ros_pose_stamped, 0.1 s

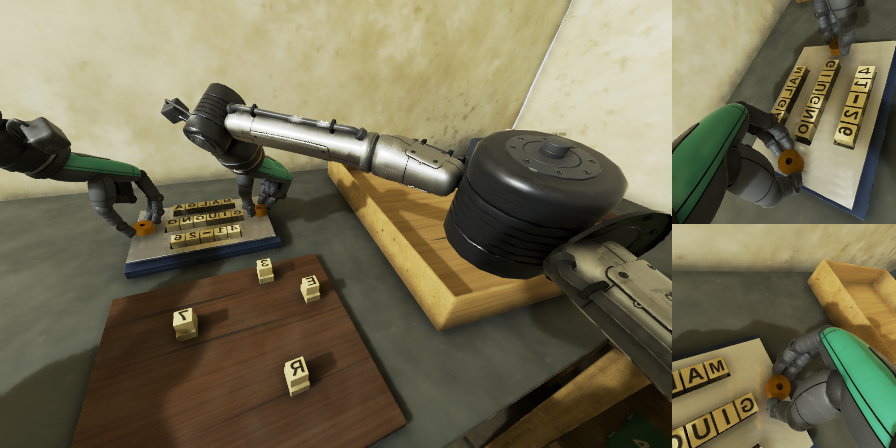R 721 11 48, 10 12 -99, 77 -63 0, 26, tips 14 25 124, 25 65 125, 6 67 126, -10 43 56, -22 42 51. L 681 204 47, -8 -12 -99, -85 53 0, 26, tips 16 -26 124, 23 -67 125, 5 -66 125, -10 -43 56, -22 -42 51. Base. Head -13 14. Camera 260 -21 329, 79 -22 -58, -21 -97 9
right_pose: {position: {x: 0.7211, y: 0.0112, z: 0.0482}, orientation: {x: -0.901, y: -0.427, z: -0.071, w: 0.032}}
right_gripper: {position: 0.0256}
right_thumb: {thumb_x: 0.0136, thumb_y: 0.0252, thumb_z: 0.1244}
right_index: {index_x: 0.0248, index_y: 0.0651, index_z: 0.1255}
right_middle: {middle_x: 0.0060, middle_y: 0.0666, middle_z: 0.1258}
right_ring: {ring_x: -0.0097, ring_y: 0.0432, ring_z: 0.0556}
right_little: {little_x: -0.0221, little_y: 0.0415, little_z: 0.0505}
left_pose: {position: {x: 0.6811, y: 0.2044, z: 0.0465}, orientation: {x: 0.485, y: -0.871, z: 0.034, w: 0.065}}
left_gripper: {position: 0.0259}
left_thumb: {thumb_x: 0.0155, thumb_y: -0.0255, thumb_z: 0.1241}
left_index: {index_x: 0.0232, index_y: -0.0672, index_z: 0.1247}
left_middle: {middle_x: 0.0052, middle_y: -0.0656, middle_z: 0.1252}
left_ring: {ring_x: -0.0102, ring_y: -0.0428, ring_z: 0.0557}
left_little: {little_x: -0.0219, little_y: -0.0415, little_z: 0.0506}
base: {forward: 0.0000, left: 0.0000, turn_left: 0.000}
head: {pan: -0.230, tilt: 0.245}

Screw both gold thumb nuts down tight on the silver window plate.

right_pose: {position: {x: 0.7205, y: 0.0108, z: 0.0468}, orientation: {x: -0.839, y: -0.539, z: -0.066, w: 0.041}}
right_gripper: {position: 0.0296}
right_thumb: {thumb_x: 0.0136, thumb_y: 0.0223, thumb_z: 0.1244}
right_index: {index_x: 0.0248, index_y: 0.0697, index_z: 0.1255}
right_middle: {middle_x: 0.0060, middle_y: 0.0702, middle_z: 0.1259}
right_ring: {ring_x: -0.0099, ring_y: 0.0425, ring_z: 0.0558}
right_little: {little_x: -0.0214, little_y: 0.0408, little_z: 0.0510}
left_pose: {position: {x: 0.6808, y: 0.2044, z: 0.0470}, orientation: {x: 0.591, y: -0.804, z: 0.040, w: 0.059}}
left_gripper: {position: 0.0302}
left_thumb: {thumb_x: 0.0155, thumb_y: -0.0220, thumb_z: 0.1241}
left_index: {index_x: 0.0232, index_y: -0.0707, index_z: 0.1247}
left_middle: {middle_x: 0.0052, middle_y: -0.0696, middle_z: 0.1252}
left_little: {little_x: -0.0215, little_y: -0.0415, little_z: 0.0505}
base: {forward: -0.0001, left: 0.0000, turn_left: 0.000}
head: {pan: -0.231, tilt: 0.245}
